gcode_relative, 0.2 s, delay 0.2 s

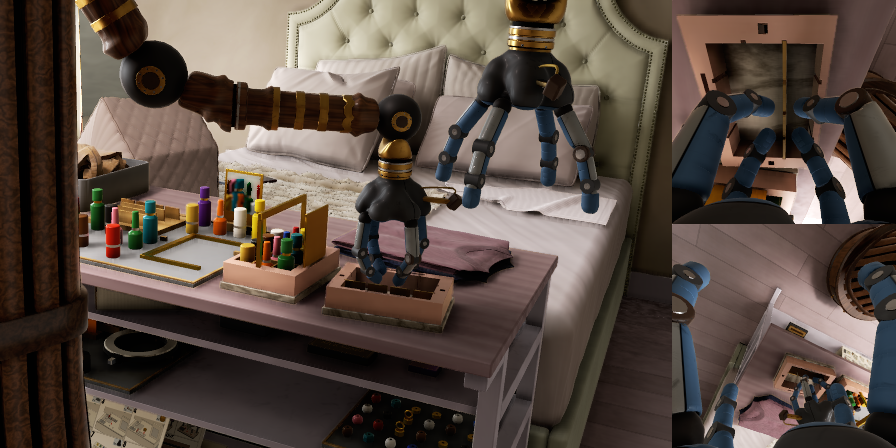R 414 -502 326, 0 0 -100, 0 100 0, 195, tips 0 -110 179, 109 0 179, 0 109 179, -109 0 179. L 588 -193 81, 4 -1 -100, -35 -94 -1, 37, tips 0 29 178, 28 0 178, 0 -28 177, -27 0 178. Base. Camera -594 -1002 553, 76 60 -26, 63 -77 6

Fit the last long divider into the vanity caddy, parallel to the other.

T2 G91 G1 X0.6 Y4.9 Z32.8 A0.0 B0.0 C0.0 S36.5
